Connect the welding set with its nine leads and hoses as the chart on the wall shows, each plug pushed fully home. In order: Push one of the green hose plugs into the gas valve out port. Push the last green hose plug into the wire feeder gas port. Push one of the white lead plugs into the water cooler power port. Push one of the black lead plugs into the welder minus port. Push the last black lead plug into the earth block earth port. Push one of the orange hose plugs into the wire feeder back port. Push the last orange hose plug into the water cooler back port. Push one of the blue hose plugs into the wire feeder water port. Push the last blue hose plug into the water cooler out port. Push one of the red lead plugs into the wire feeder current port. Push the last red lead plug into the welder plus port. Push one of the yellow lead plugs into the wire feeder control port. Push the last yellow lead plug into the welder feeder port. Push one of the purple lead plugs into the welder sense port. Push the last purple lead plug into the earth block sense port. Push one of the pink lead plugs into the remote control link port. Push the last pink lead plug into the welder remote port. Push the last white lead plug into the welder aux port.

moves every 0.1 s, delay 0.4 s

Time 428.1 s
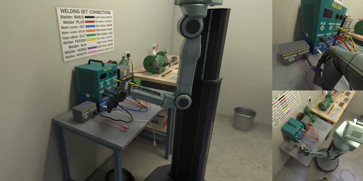C522 R447651528458591499502502600001t520541628i525567631m508554576r486551567e557614499

R476513500499518500500
R475512505499515500500
R478510508499511499500
R483507509499507499500
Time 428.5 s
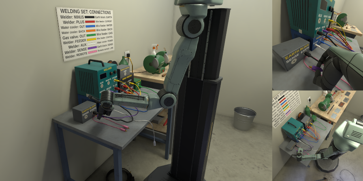C522 R436658523460591514538503593001t520541628i525567631m508554576r486551567e534608495

R489504507500504500500
R494501503
R498500501t504523487
Rt503519490i504481487m500501499r500501500
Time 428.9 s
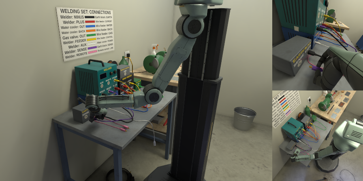C522 R426663526464591521556503583001t520541628i525567631m508554576r486551567e516601494

Rt502515493i503484490m500501498r500501499
Rt502511495i502488493
hold
R500499500m500500501r500500501
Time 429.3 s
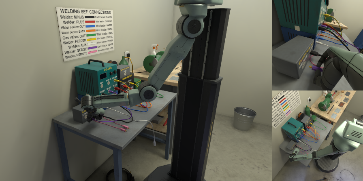C522 R424664528465591522558503581001t520540628i525567631m508554576r486552567e514599494

hold
hold
R499499500499503499500
R497498501499505499500
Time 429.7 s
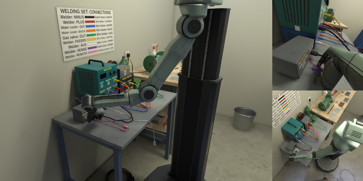C522 R424664528465591522558503581002t519540629i524567631m508555574r486552566e514599494

R495498502500504500500t503513494i503487492r500499500
R495499503500503500500
R494499504t502513494
R493499504i500488493
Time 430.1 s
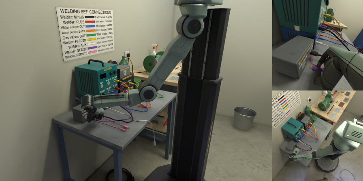C522 R423664528466591522560503580002t519540629i524567631m508555575r486552567e511598495

R494500503t503511495i499489494
R496500502
R498500501
hold
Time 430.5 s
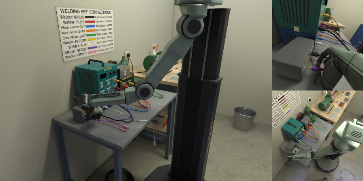C522 R421664529467591523563503577002t519540629i528567631m508555575r486552567e508595495

hold
hold
hold
R500500499500501499500
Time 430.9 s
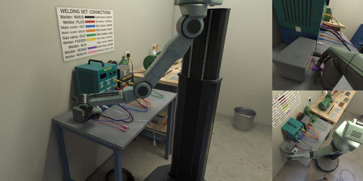C522 R419663530467591523563503578002t519540629i526567631m508555575r486552567e506594495

hold
R500500500500502500500
R500500500500503500500
R498499501
R497500501500502500500
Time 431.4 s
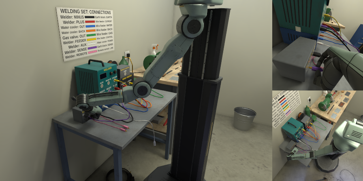C522 R419664530468592524564503577002t519540629i526567631m508555575r486552567e505594495

R498500501
R498500501
Rt503514493i502486491m500499501
R498499501t503516492i502484489
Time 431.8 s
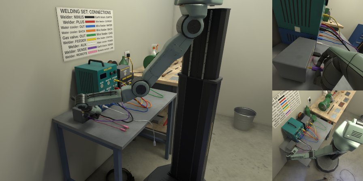C522 R419664530468592525566503575002t519540629i526567631m508555575r486552567e503592495

Rt504519491i503482488
R499500501t505521489i505480486
Rt505523488i504478485
Rt505524487i504477484
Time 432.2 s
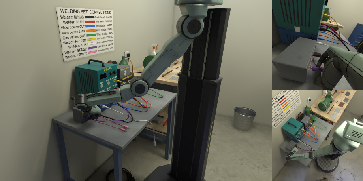C522 R418664531468592525567503574002t518540628i525567631m508554576r486552567e502591495

Rt506524487i505477483
hold
hold
hold
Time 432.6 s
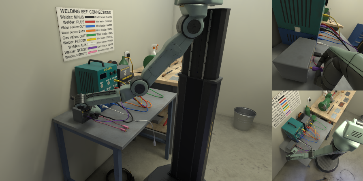C522 R418663531468592525567503574001t518540628i525567631m508554576r486552567e502591495

R499500501500499501500
R496500501502499504500
R493499502503499505500
R491498503502500504500
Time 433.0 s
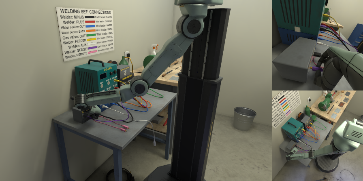C522 R418664531468592525567503574001t518540629i525567631m508554576r486552567e502591495

R489498502
R488497501
R489497501t508523486i505477484
R491498501
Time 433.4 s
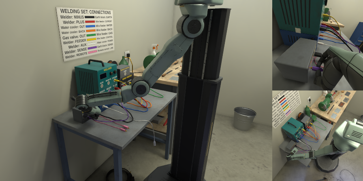C522 R417664531464589527566504575001t518541628i525568631m508554576r486552567e503592495

R493498502
R494499503
R495500504
R497500503
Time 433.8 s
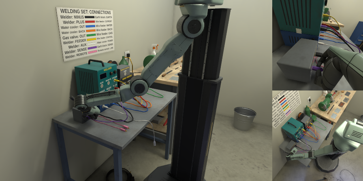C522 R416663532464589528566504575000t518542628i524568631m508554576r486552567e501590495

R500500502
R500500501
hold
hold
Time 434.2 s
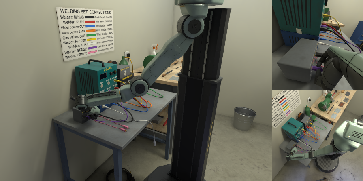C522 R416664532463589528566504575001t518541628i524568631m508554576r486552567e502591495

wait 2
R500500501
R501500500
hold
R502500499
hold
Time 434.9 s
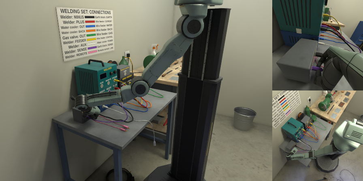C522 R416664532463589527566504575001t518541628i524568631m508554576r486552567e503592495

hold
hold
Rt505524486
hold
hold
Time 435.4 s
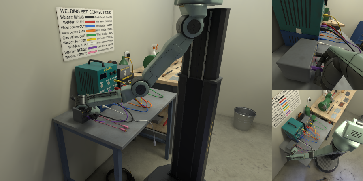C522 R416664532463589527566504575001t519541628i524568631m508554576r486552567e503592495

Rt503513494i503487493
Rt501500500i500499500
Rt500499500i499500500
Ri499501500
Rt500499499i500501499
Ri500501499
Rt500495499i499505499m500500501r500500501
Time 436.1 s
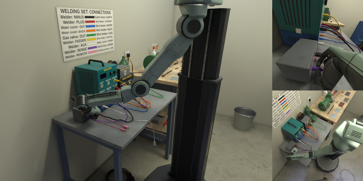C522 R416663532463589527566504575002t519540629i526568632m508554576r486552567e503592495

Rt502491501i498511499m500499506r500498506
Rt502493500i498511499m500500507r500497508
Rt502498501i499505500m500500507r500497508
R501498499t501502500m500500507r500499506
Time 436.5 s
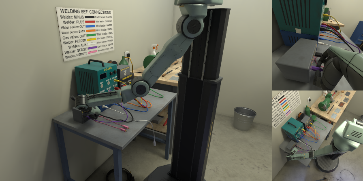C522 R417664531463589527566504575006t519537628i524571631m508554576r486552567e503592495

R503496498m500499506r500500504
R505490495t501502500i500499500r500500503
R507483490m500500502
R509477484500497500500r500500501
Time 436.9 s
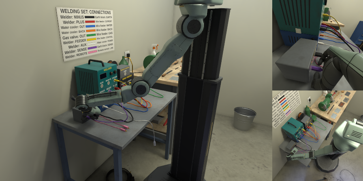C522 R417663531463589527566504575016t521532629i523580630m508553585r487548577e504593495

R513475479499493499500
R515475476499490498500
R518477475498486498500
R519479474497483498500
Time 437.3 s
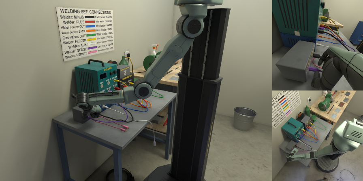C522 R420656527462589527564504576013t522534629i523579630m508552589r487548579e509596493

R521480473497480497500
R524480471497476496500
R526481469497474496500
R527482466497472495500
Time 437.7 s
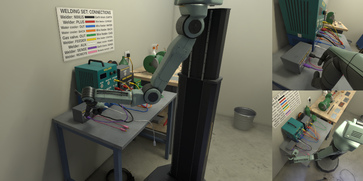C522 R427646515460591515548506588013t522534629i523579630m508553589r486548580e522604491

R527484461498470494500
R525489457498470494500
R521495453498470494500
R518500450499470493500
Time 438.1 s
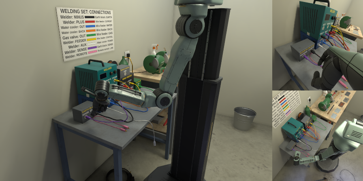C522 R438638500464593496512509599013t522534629i523579630m508553589r486548580e538610491

R515504451499471494500
R511505457499474495500
R508505467500479495500
R504505478500485497500
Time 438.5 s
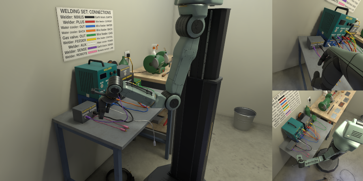C522 R447635479478596481468511594013t522534629i523579630m508553589r486548580e547612491

R501504488499491498500
R501502495499496499500
R500500499
hold
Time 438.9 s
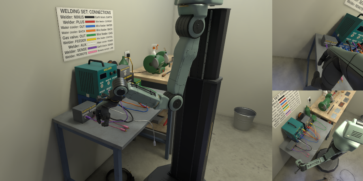C522 R451637464491597477441514580013t522534629i523579630m508553589r486548580e549612490

hold
hold
hold
hold
